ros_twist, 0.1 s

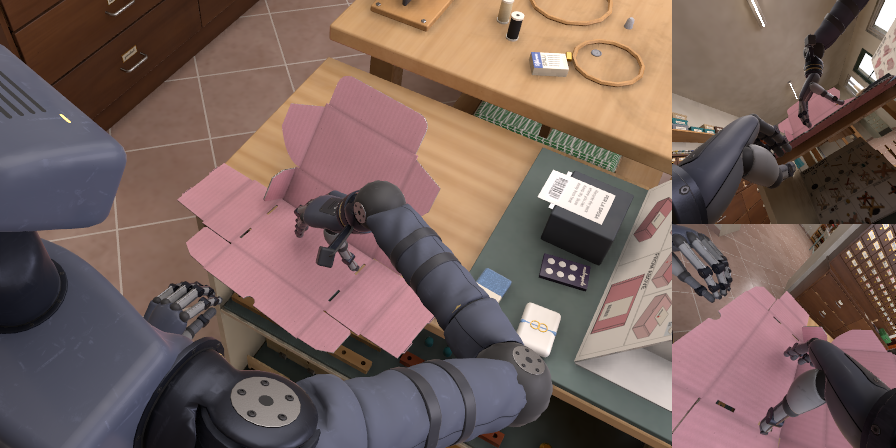R 511 -37 841, 12 -3 -99, 15 99 -1, 96, tips 15 -12 123, 21 103 125, 4 106 126, -13 104 121, -28 103 103. L 341 85 779, 92 -14 -37, -37 5 -93, 15, tips 15 -32 124, 21 -62 125, 4 -62 126, -12 -62 121, -28 -64 109. Base. Camera -100 -395 1800, 54 30 -78, 52 -86 3

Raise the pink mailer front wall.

right_twist: {linear: {x: -0.002, y: -0.002, z: -0.017}, angular: {x: 0.00, y: 0.01, z: 0.04}}
right_gripper: {position: 0.092}
right_thumb: {thumb_x: 0.000, thumb_y: 0.000, thumb_z: 0.000}
right_index: {index_x: 0.000, index_y: 0.000, index_z: 0.000}
right_middle: {middle_x: 0.000, middle_y: 0.000, middle_z: 0.000}
right_ring: {ring_x: 0.000, ring_y: 0.000, ring_z: 0.000}
right_little: {little_x: 0.000, little_y: 0.000, little_z: 0.000}
left_twist: {linear: {x: 0.000, y: 0.000, z: 0.000}, angular: {x: 0.00, y: 0.00, z: 0.00}}
left_gripper: {position: 0.015}
left_thumb: {thumb_x: 0.000, thumb_y: 0.000, thumb_z: 0.000}
left_index: {index_x: 0.000, index_y: 0.000, index_z: 0.000}
left_middle: {middle_x: 0.000, middle_y: 0.000, middle_z: 0.000}
left_ring: {ring_x: 0.000, ring_y: 0.000, ring_z: 0.000}
left_little: {little_x: 0.000, little_y: 0.000, little_z: 0.000}
cmd_vel: {linear: {x: 0.000, y: 0.000}, angular: {z: 0.00}}
